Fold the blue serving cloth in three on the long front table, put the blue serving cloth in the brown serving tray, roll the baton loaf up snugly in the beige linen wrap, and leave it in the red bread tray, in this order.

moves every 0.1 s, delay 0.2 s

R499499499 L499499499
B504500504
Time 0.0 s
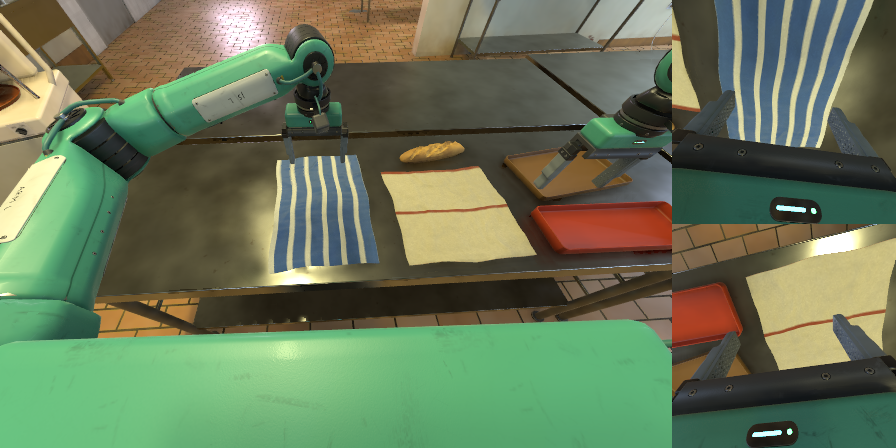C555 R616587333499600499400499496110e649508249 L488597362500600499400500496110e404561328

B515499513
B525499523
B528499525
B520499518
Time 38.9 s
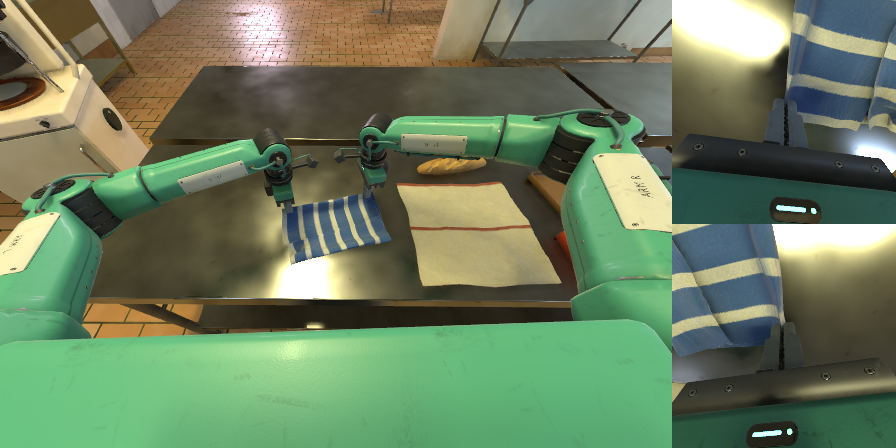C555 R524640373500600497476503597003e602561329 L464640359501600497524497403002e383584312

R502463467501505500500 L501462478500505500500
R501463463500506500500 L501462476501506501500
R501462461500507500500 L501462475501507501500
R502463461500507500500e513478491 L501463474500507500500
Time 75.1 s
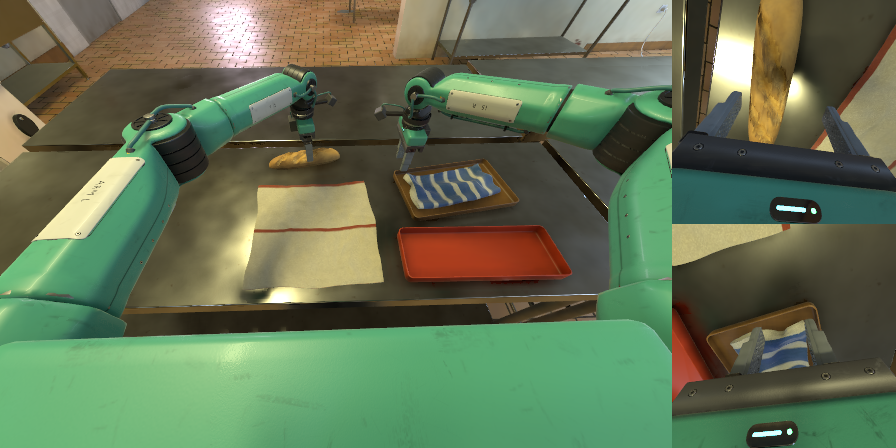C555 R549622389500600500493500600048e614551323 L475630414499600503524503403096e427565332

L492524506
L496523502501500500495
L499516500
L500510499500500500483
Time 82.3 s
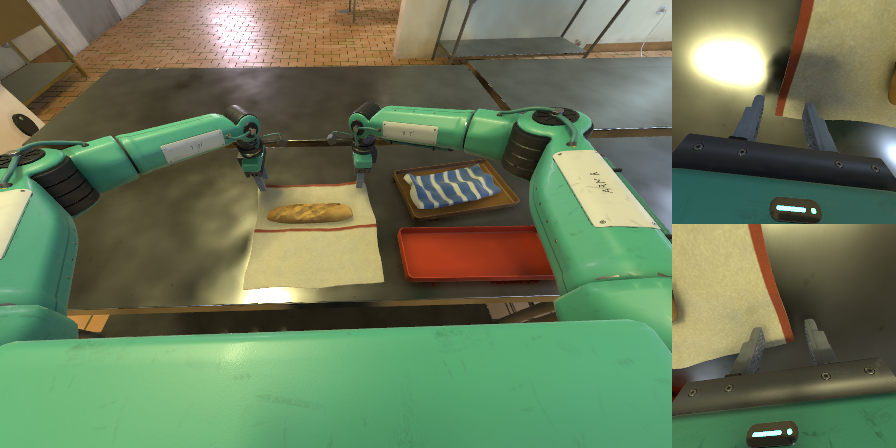C555 R518643392500600500494500600048e588563334 L440643387501600501506501400045e381569315

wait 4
R501499499 L501499500
R502499499 L502499500
hold
hold
hold
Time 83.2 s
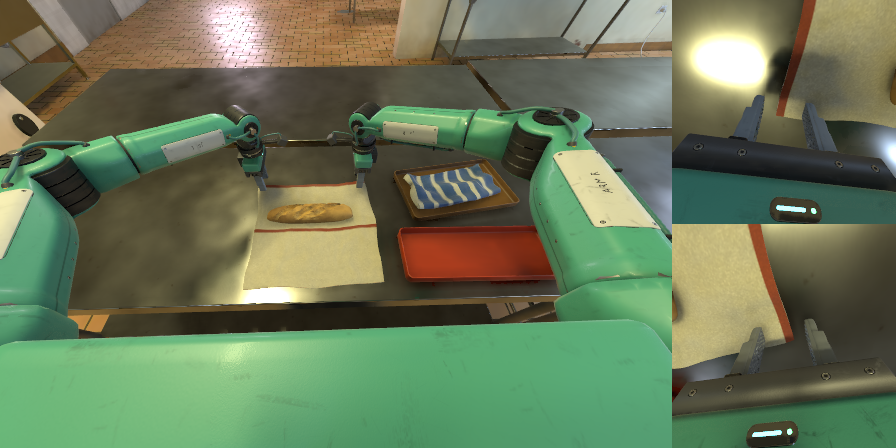C555 R518643392500600501494499600048e589563334 L440643388501600501506501400045e382570315

R500503499 L500504499
R500510499 L500512499499500500500
R500512499 L500514499
R501508499 L501509499499501500500
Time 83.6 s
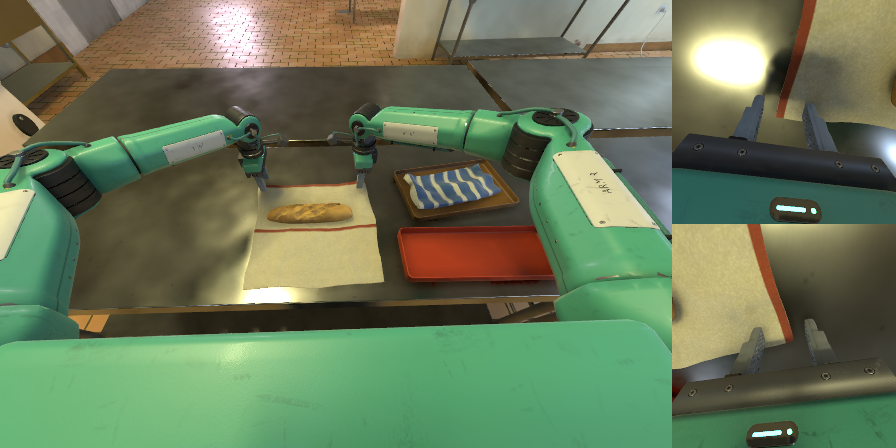C555 R519643392500600501494499600048e589564334 L440644388500600501506501400045e382570315

R501504498 L501504499
L500504499
R500504499499500500500 L500504499
hold
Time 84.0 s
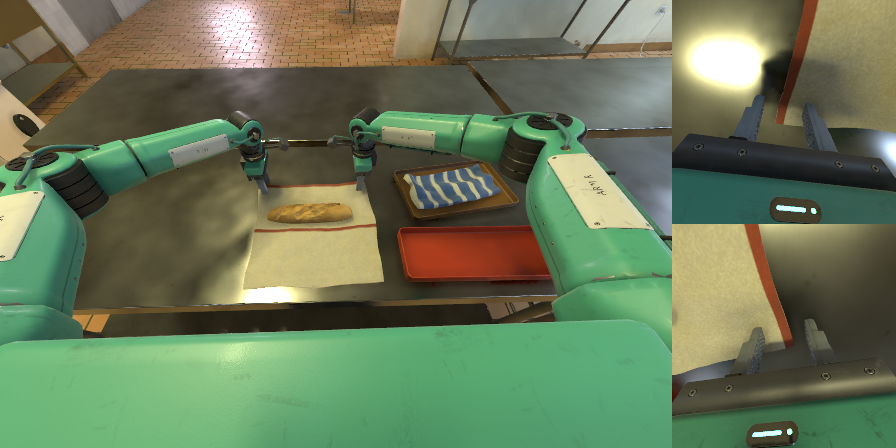C555 R519646393500600501494499600048e588565335 L440647388500600499505499400045e383572316

hold
hold
R501503497501500500489 L500504497501499500492
R501503495501500500480 L500503495501499500482
R501503494 L500503494
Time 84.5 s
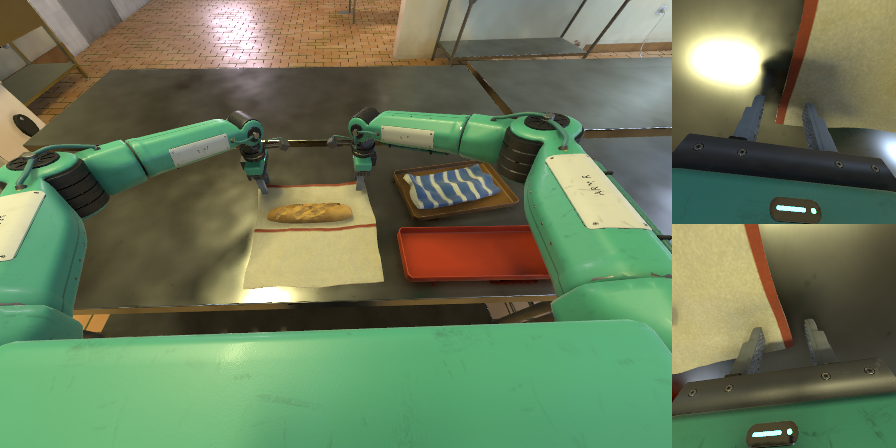C555 R518646393500600499494501600048e587566335 L440647388500600499505499400045e383572317

R501503495500500500490 L500503495500500500490
R501503495 L500503495
R501503495500500500491 L500503495500500500492
R501503495 L501503494
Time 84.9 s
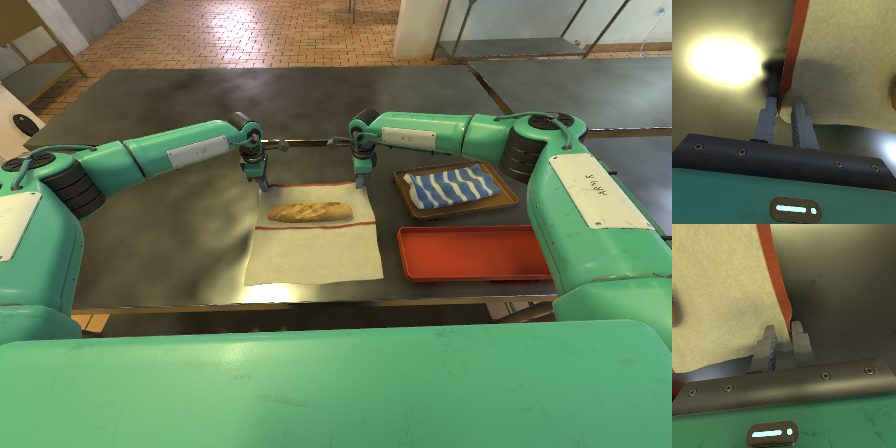C555 R518646391500600500494500600018e588565335 L440647387500600499506499400017e382572316

R501503495 L501503495500500500495
R501503495 L500503495
R501503495
L500503496
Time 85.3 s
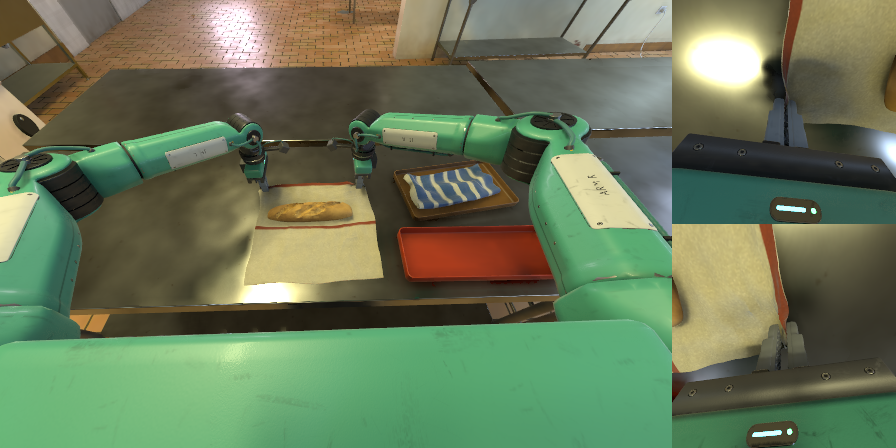C555 R518646390500600500494500600008e589565334 L440647385500600499506499400002e382572315

R501503497
R501503497
hold
hold
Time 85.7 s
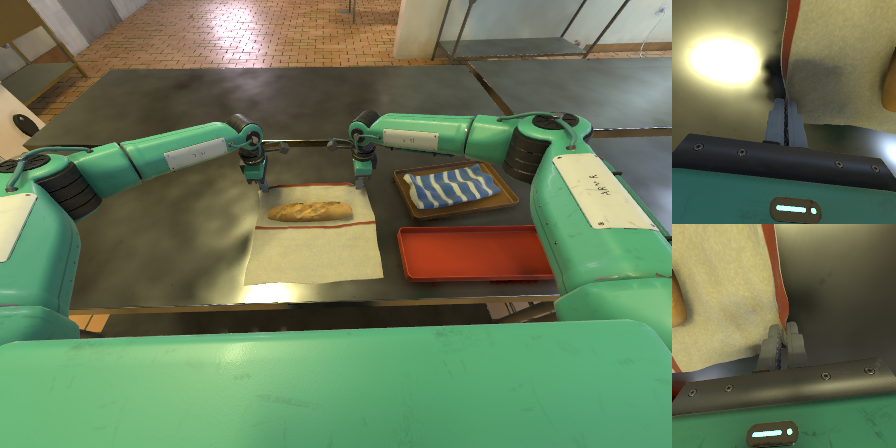C555 R518646389500600500494500600008e590565334 L440647385500600500506500400002e381572315

hold
R501502498 L500502497
R501501498 L500501497
R501500498 L499500498
R501499498 L499499499
hold
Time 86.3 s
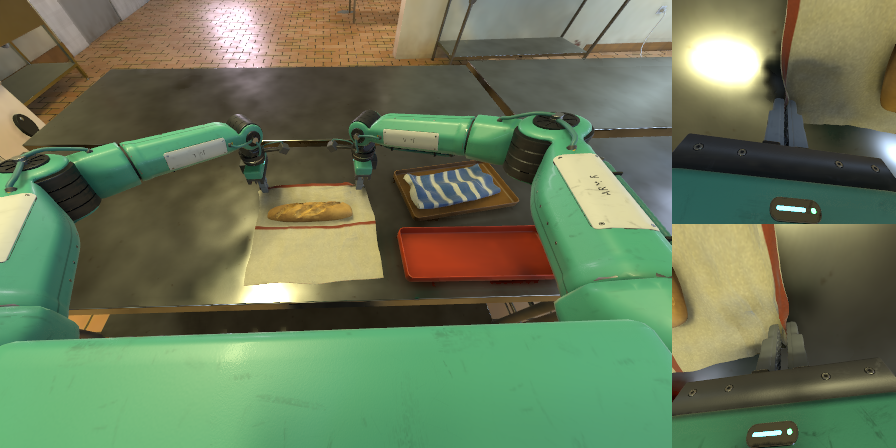C555 R519646389500600500494500600008e590565334 L440647384500600499506499400002e381572315

R501499498 L500499498
hold
hold
L500499499
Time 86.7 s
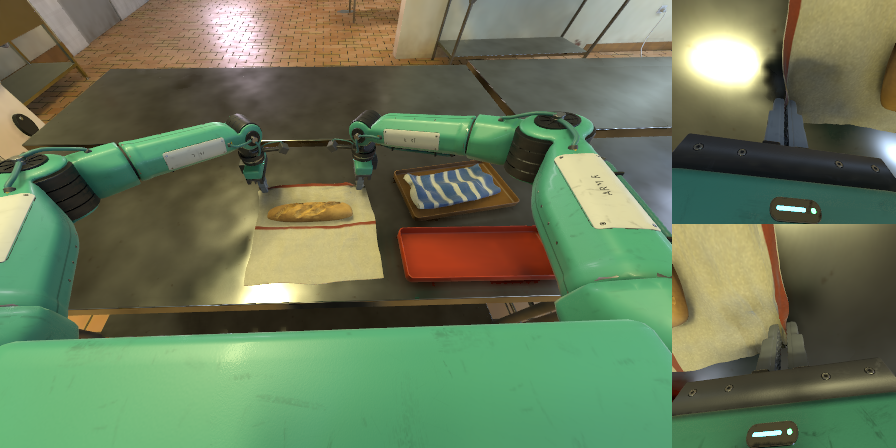C555 R519646388500600500494500600008e590565333 L440647384500600499506499400002e381571314

hold
R500497498 L500497498
R500493496501500500500 L500493496
R500486492 L500486493501500500500
R500478488501500500500 L501478488502500500500
R499471482503500500500 L501471481503500501500
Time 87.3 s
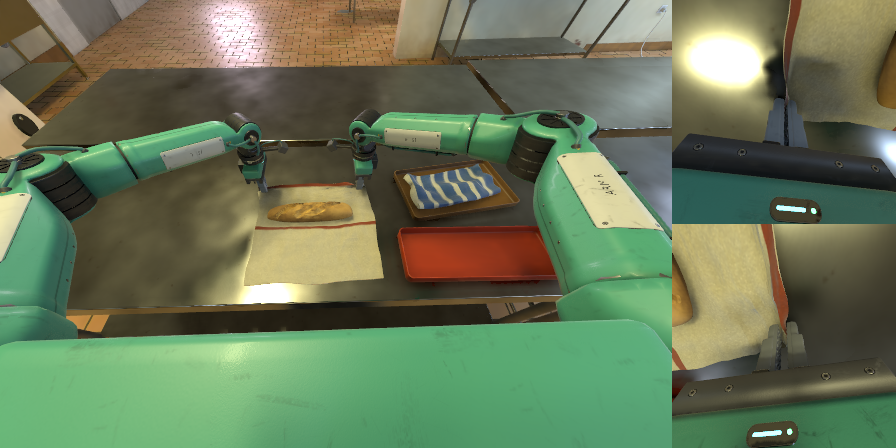C555 R519645387500600500494500600008e591564333 L440645383500600499506499400002e380571314

R500466475505501501500 L501465475504500501500
R500465467507501501500 L502465467507500501500
R502470461509500500500 L502470462510500501500
R502478456512500500500 L503478457512500500500
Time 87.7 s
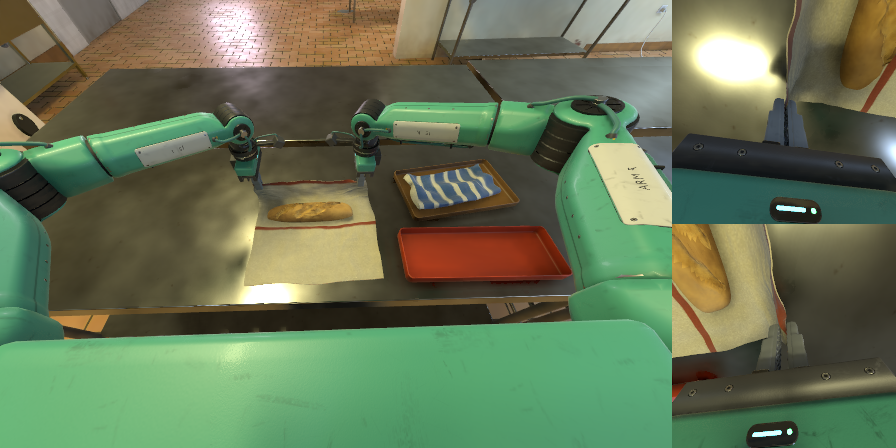C555 R518634381500600504495496600008e597557331 L440635376500600503506503400002e374566309

R502488455515500501500 L503487456514500500500
R502498456516500501500e517493491 L502498456516500501500
R502508459516500500500 L502508459516500501500e484506479
R502514465514500500495 L503514467514500501500e487507484
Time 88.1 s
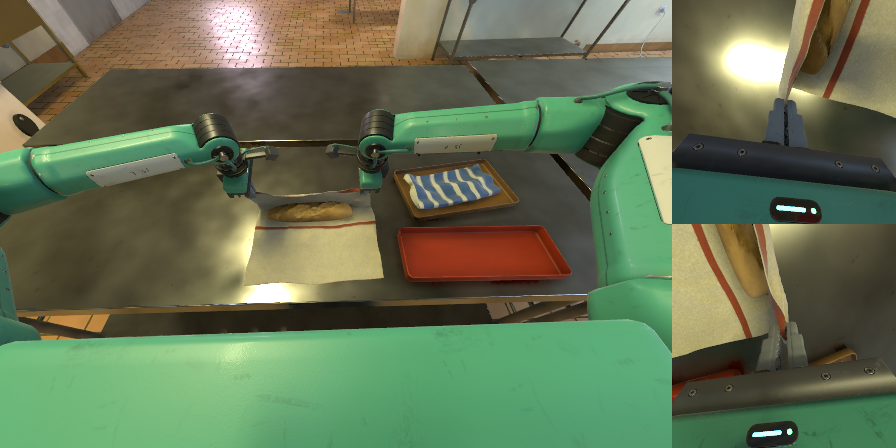C555 R519625361499597525495475597008e608550327 L441625357498597524506524403002e362562300

R502519472512500501500 L502518473513500501500
R502520480509500501523 L502519480509500501528
R501516487506500500500 L502515487506500500500
R501510492 L501509492503500500500
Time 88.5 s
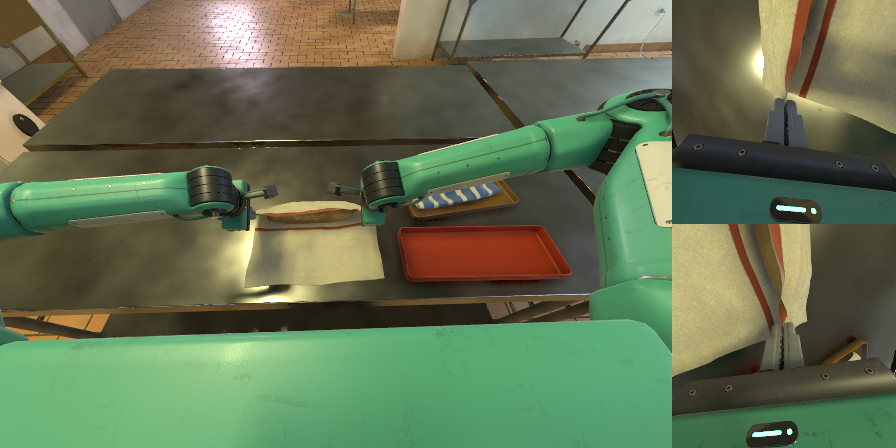C555 R520631348497590544495456590002e610552326 L442631345497590543505543410003e357565292

R501504494499500500500 L500504494500500500500
R501500494496500500500 L500501495496500500500
R501499493493500500500 L501500494492500500500
R501499492492500500500 L501499491492500500500
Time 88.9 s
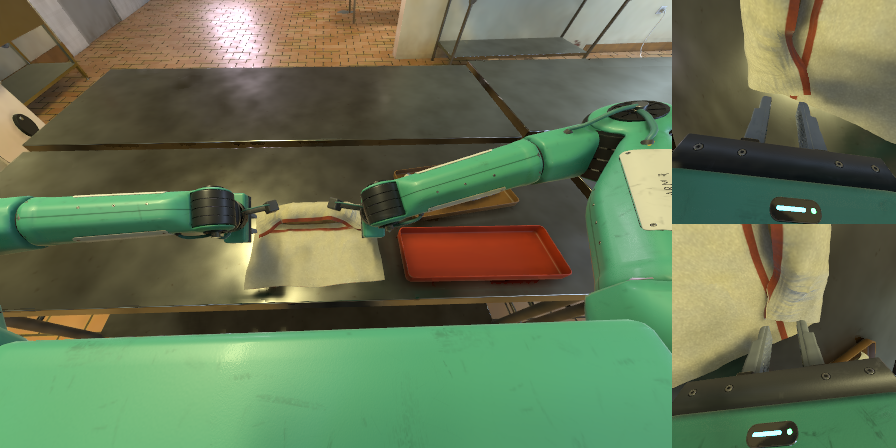C555 R520635345497589546495454589030e610556327 L442635341497589546505546411030e356569290

R501499489493500500500 L502499488493500500500
R502500482493500499505 L502499482493500499505
R503500473491500499500 L503499474491501499500
R504500465488500499505 L504500464488501500506
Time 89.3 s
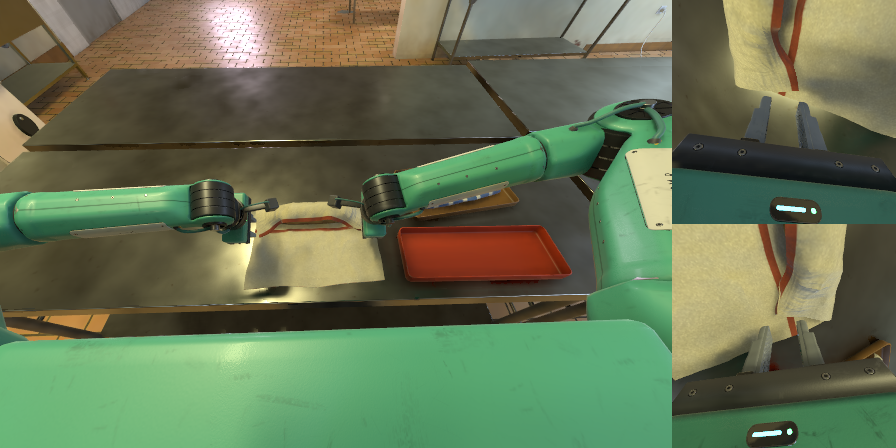C555 R520635341498593536495464593031e610556326 L442635337497593536506536407030e356568291

R505501458485500500500 L505501458485500500500e499497501
R506502455484500500504 L506502455484500499504
R506503456485500499500e504504498 L505503456485500499500
R505506461487500499500e501506499 L505506460487500499500
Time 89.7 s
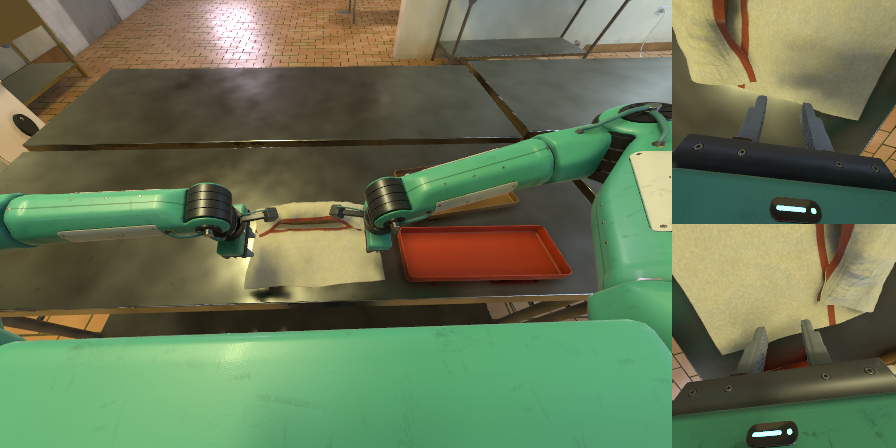C555 R522635326499598518495482598044e612556325 L444635323499598518505518402044e356567290

R504510467490500499500e501507500 L504509467490500500500
R503513474494500500500 L503513474494500500500
R502513481497500500500 L502513481497500500500
R502513486499500500503 L501513486499500500503
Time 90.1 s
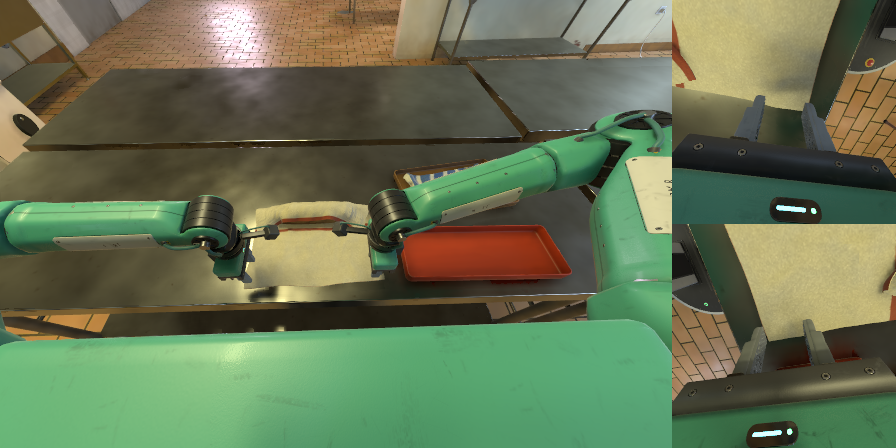C555 R524639311500600501495499600044e613559325 L446638307500600501505501400044e355569290

R501509491 L501509491
R501505495 L501505495
hold
hold
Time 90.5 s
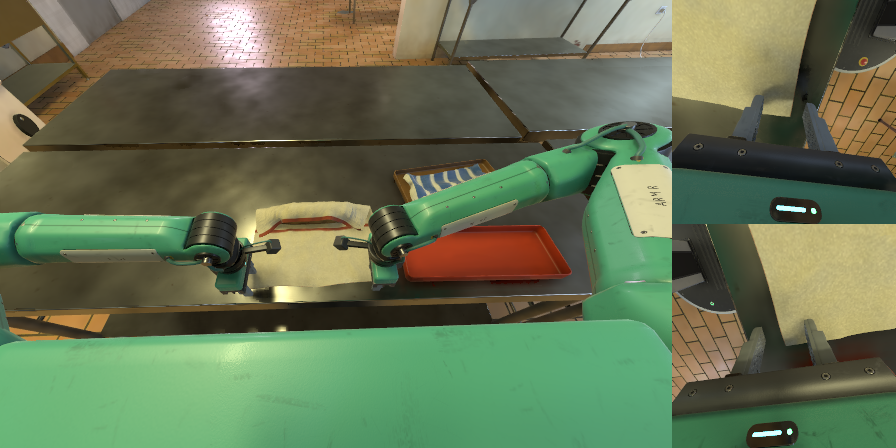C555 R525644306500600500495500600047e612563325 L446643302500600500505500400047e356572289

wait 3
R501504499 L501503499
R502511499501500500500 L502511498501499500500
R503513499502500500500 L502514497
R502508499 L502509498
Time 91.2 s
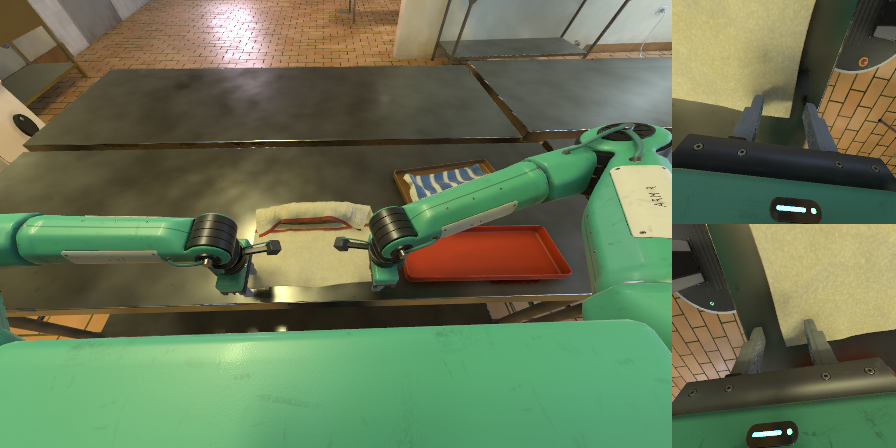C555 R525644306500600500495500600047e612564325 L446644302500600500505500400047e356573289

hold
L501504498
R501504499 L501503498
hold
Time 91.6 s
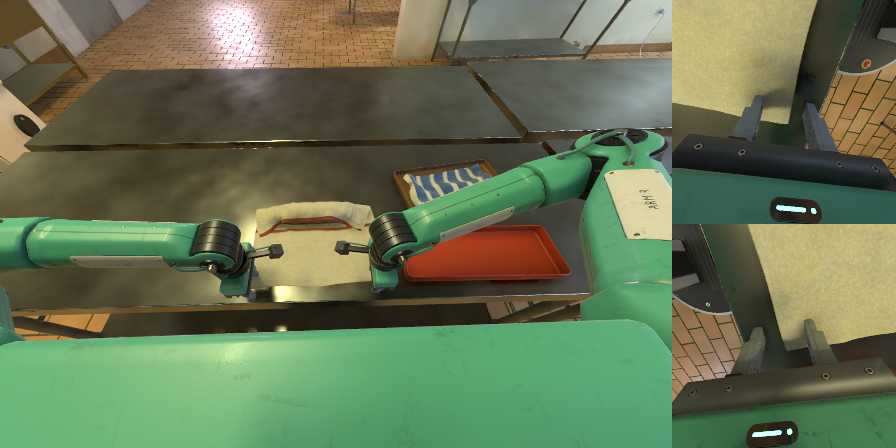C555 R525647307500600502495498600047e612566325 L447647302500600501506501400047e356575290

hold
R501502501499500500490 L501502500499500500490
R501501503499500500481 L501502502499500500481
R501501504 L500502503
R501502503499500500490 L500502502499500500490
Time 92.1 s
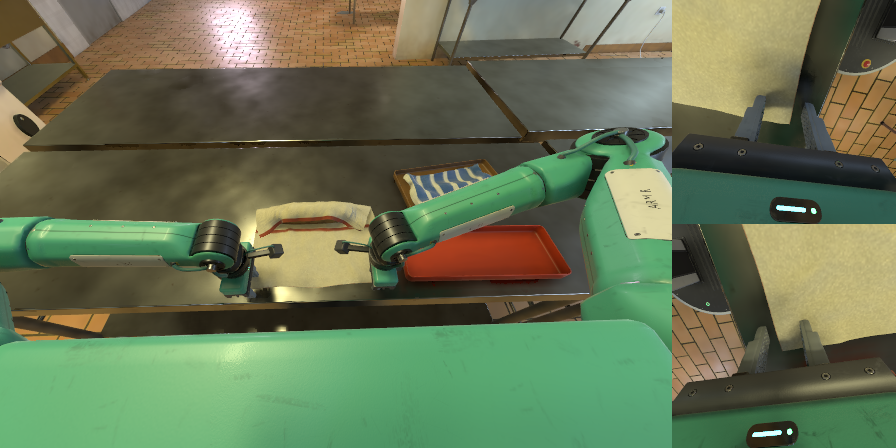C555 R525647307500600502494498600028e612566325 L447647303499600501506501400032e356575290

R500502503 L500502503
R500502503500500500491 L500502503500500500491
R500502503 L500502503
R501502502500500500495 L500502503
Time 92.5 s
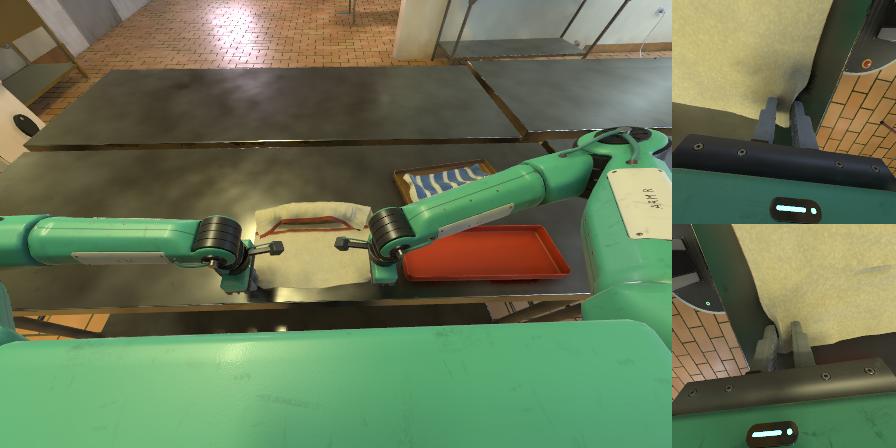C555 R525647309500600501494499600008e613565325 L447647304499600501506501400009e356575290

R501502502 L500502503
R500502502 L500502502
R500502502 L500502502
hold
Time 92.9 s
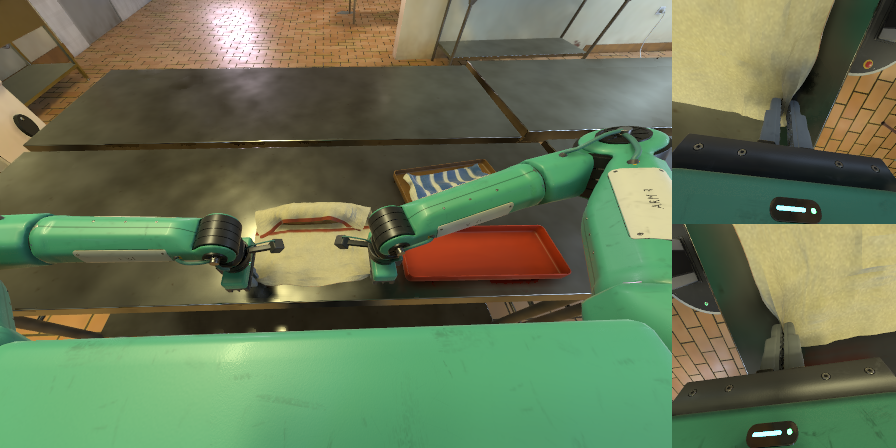C555 R525647310501600501494499600002e613565325 L447647305499600501506501400009e357575290

hold
hold
R500498502 L499498502
R499492504499500501500 L499493504
R498484507 L498484507499500499500
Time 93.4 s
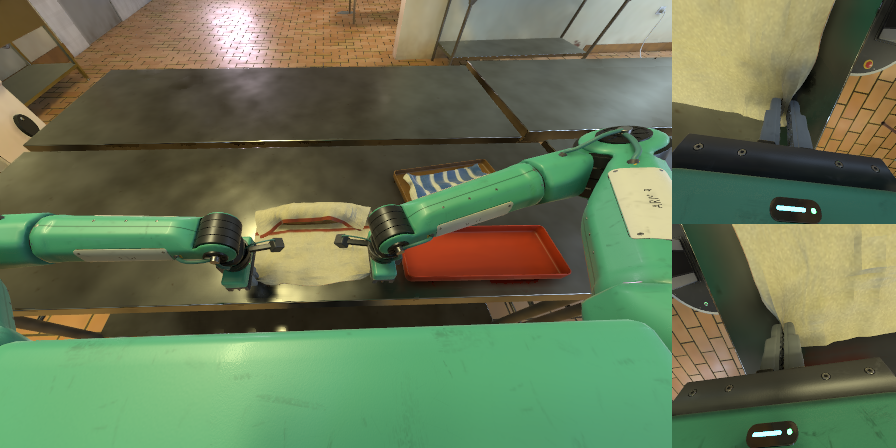C555 R525647310501600501494499600002e613565325 L447647306499600501506501400009e357575290

R497476509 L498475508
R496469513499500500500 L497468513499501500500
R496464518e500475501 L497464518499501500500e500490502
R497461523498499500500e501473500 L497461523498500500500e501477506
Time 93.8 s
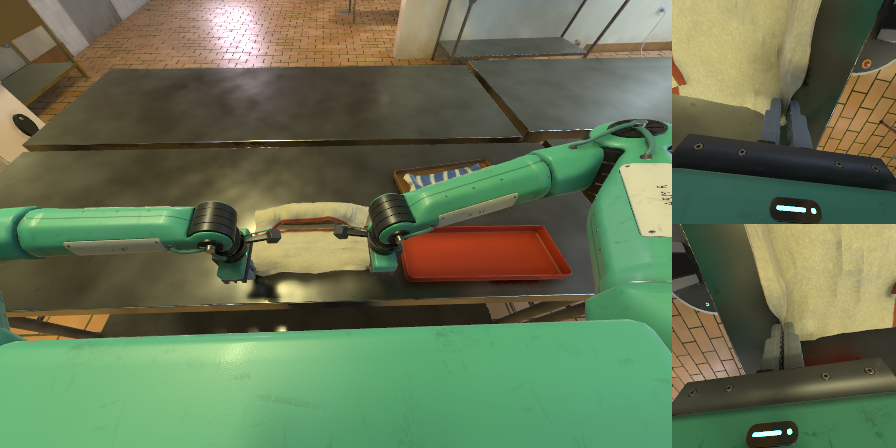C555 R524641313500600500494500600002e613561324 L446641308500600500506500400009e355571289

R498459527498499500500e502476498 L498460527498500500500
R499460532497500500500e499479499 L499460532497500500500
R499464535496500500500e498484500 L499464535496500500500
R498468540495500500500e495486502 L498467540495500500500
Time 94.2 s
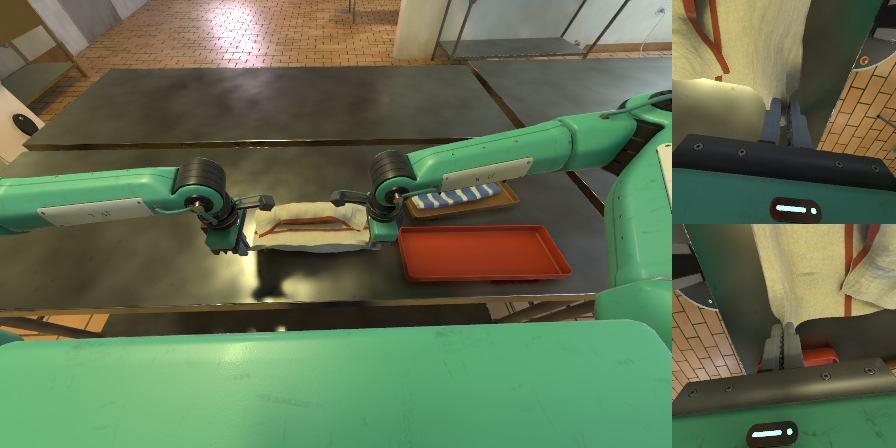C555 R523624323500600498494502600002e614550324 L444625318501600498506498400009e356562291

R498475542494500500500 L498474543494500500500
R498480547494500499500 L498480547494500500500
R499489548493500499500 L498488548494500500500
R498496549492500500500 L497495549493500500500
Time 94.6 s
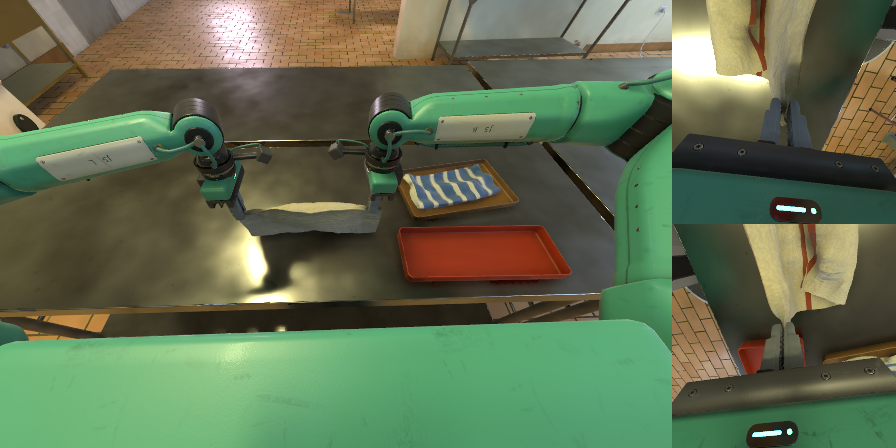C555 R521611340500600490494510599002e612545325 L443611335501599490506490401009e360556298

R498503548492500500500 L497502549492500500500
R498512547493500499500 L498511548492500500500
R498519545493500499500 L498519545493500500500
R499527540493500499500 L498527540493500500500
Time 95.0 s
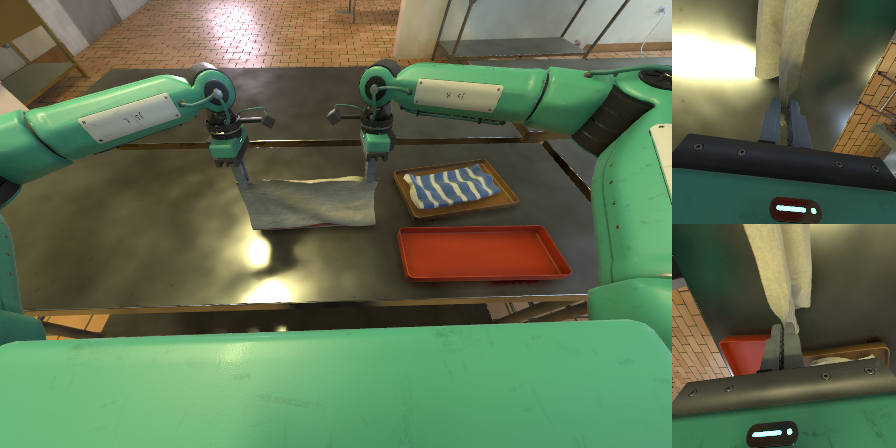C555 R520609360501598479494521598002e603547329 L442609356501598479506479402009e370556307

R499532534493500500500 L498531535493500500500
R499535527493500500500 L499534529494500500500
R499536522494500499500 L499535522494500500500
R500532514496500499500 L499532514496500500500
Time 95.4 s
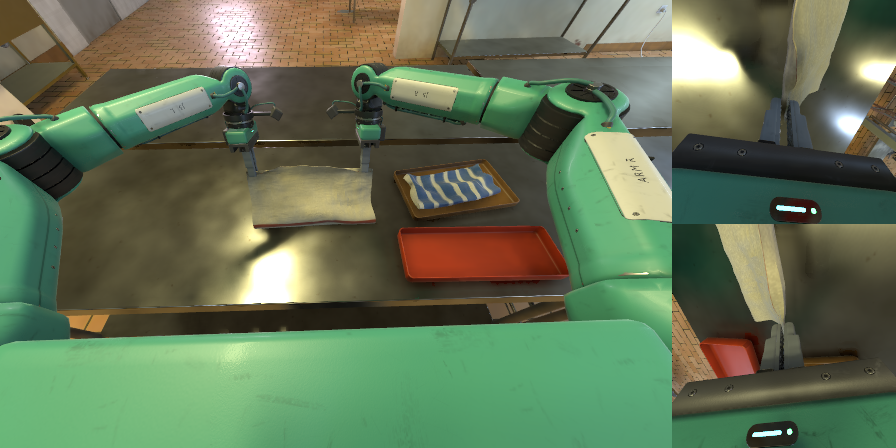C555 R519619378501595468494532594002e589555334 L441619373502594467505467406009e383561317

R500527508497500499528 L499527509497501500522
R501519504498500500500 L500519505498501500500
R500512502 L501512503
R501506502 L500505502501499501500
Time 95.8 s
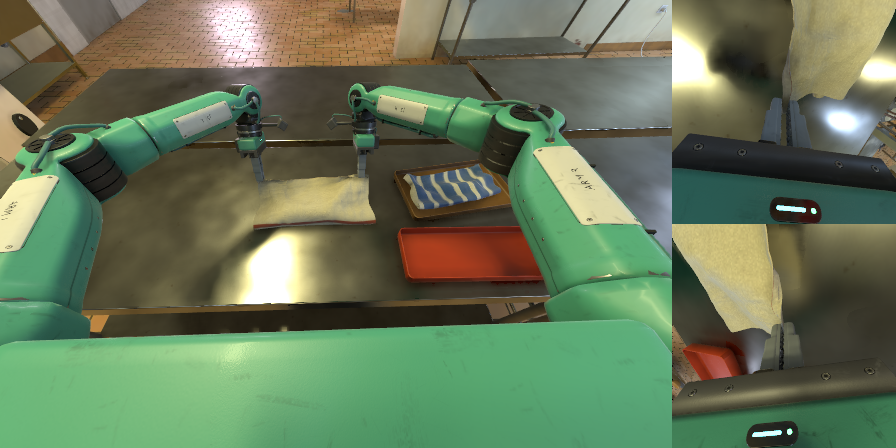C555 R519632385502592460495540592004e578564336 L441633381503592460505460409016e393568322

R500502502502499500500 L500501502503500501500
R500499504505500500500 L500499503505500500500
R500498505508500500503 L501498504507500500500
R500496505508500500500 L500496505507500500503
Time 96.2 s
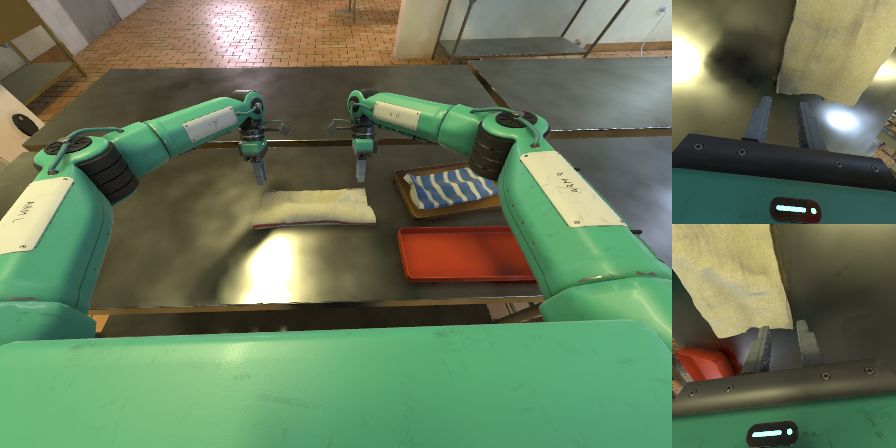C555 R519636387502592460494540591030e575566336 L441636383502592460505460408030e395569323

R500494504506500500508 L500494505507500501509
R500490505507500501500e504490500 L499491505508500501500
R498487505510500501513 L498487505510500501506e491489497
R493483499511500501500 L492483500511500500500
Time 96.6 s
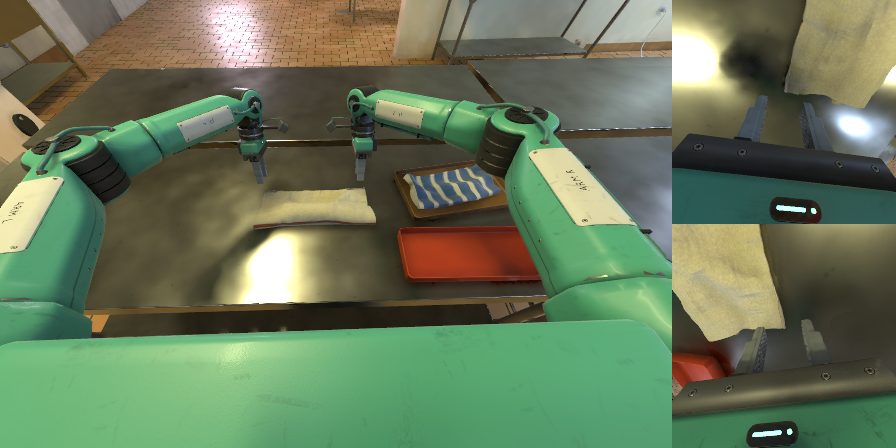C555 R518635390502595469494531595041e578564336 L441635385502595469505469405039e392568322

R489482491511500501516 L487481492511500500500
R483483481509500500500 L479482481509500500500
R478485472506501500514 L474484472506500500500
R474487466504500500500 L469485467504500500500
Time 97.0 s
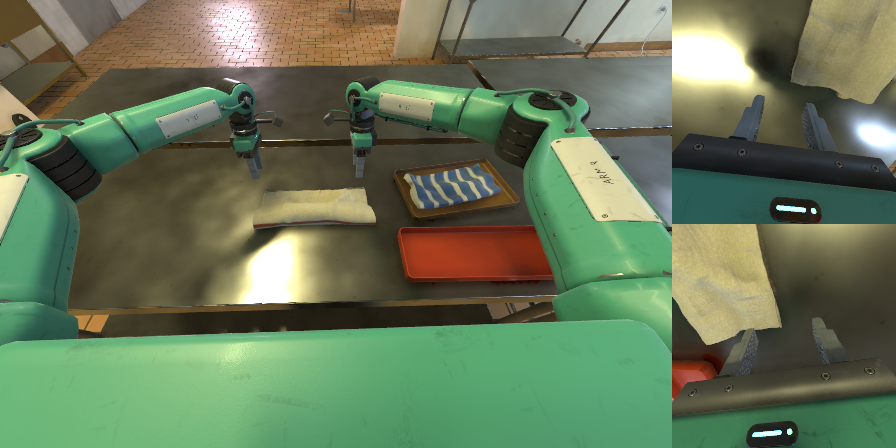C555 R516629389501599484494516598070e583557335 L437629385501599484505484401045e383563317

R472489465504500501510 L468485466503500500500
R469493465503500501500 L468487465503500500500
R466497466503500501505 L468488465503499501500
R463501468503500500500 L467489466503500501500
